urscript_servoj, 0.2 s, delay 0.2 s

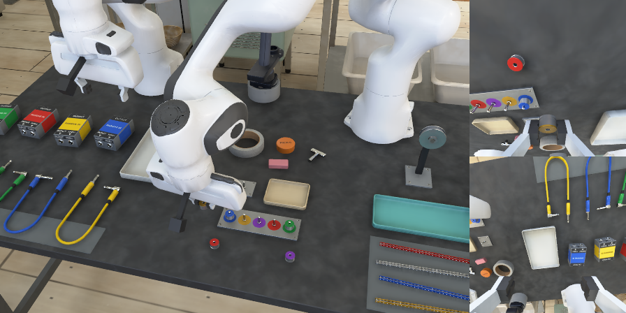R joints 17 -10 6 140 1 50 22, 486 -183 268, 0 0 -100, 0 -100 0, 80. L joints 20 32 10 113 3 48 27, 543 63 74, -25 -1 -97, 0 -100 0, 19. Camera 1112 416 768, -68 -33 -65, -39 92 -5
servoj([0.2949, -0.1722, 0.0983, 2.4434, 0.0231, 0.8701, 0.3767]) # right
rq_move(0) # right
servoj([0.3540, 0.5604, 0.1729, 1.9715, 0.0487, 0.8364, 0.4769]) # left
rq_move(194) # left

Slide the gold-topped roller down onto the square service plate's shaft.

servoj([0.2949, -0.1728, 0.0986, 2.4438, 0.0224, 0.8699, 0.3776]) # right
servoj([0.3514, 0.3829, 0.2097, 2.2874, 0.0932, 0.7033, 0.4781]) # left
rq_move(255) # left
